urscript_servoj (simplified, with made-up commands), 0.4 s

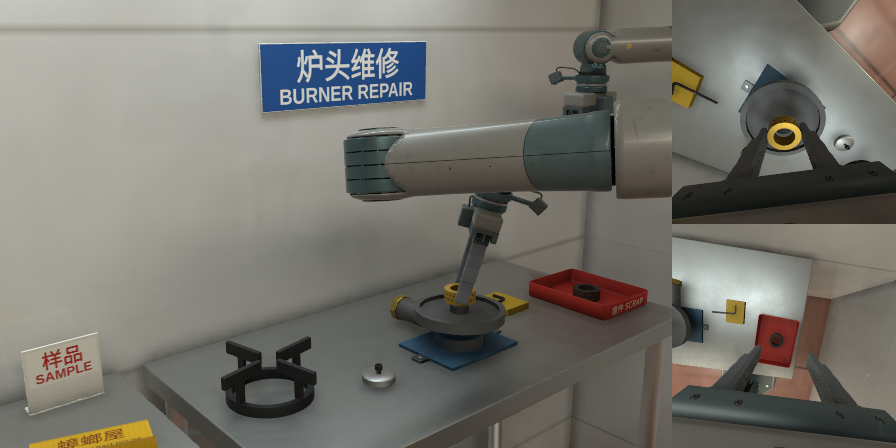R joints 112 48 -104 105 -76 88 -125, 586 -278 287, 0 0 -100, 0 -100 0, 84. L joints 84 32 -95 118 -110 95 131, 552 148 111, 18 18 -97, -70 71 0, 58. Torso joints 726. Base. Camera -298 1096 559, 77 -59 -24, -61 -79 -2
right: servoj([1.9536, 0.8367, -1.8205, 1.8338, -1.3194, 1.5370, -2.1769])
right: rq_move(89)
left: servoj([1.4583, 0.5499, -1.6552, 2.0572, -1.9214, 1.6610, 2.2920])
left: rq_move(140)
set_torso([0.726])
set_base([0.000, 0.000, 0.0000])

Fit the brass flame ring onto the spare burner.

left: servoj([1.4386, 0.5486, -1.6655, 2.0465, -1.9468, 1.6489, 2.2882])
left: rq_move(161)
set_base([0.000, 0.000, 0.0003])
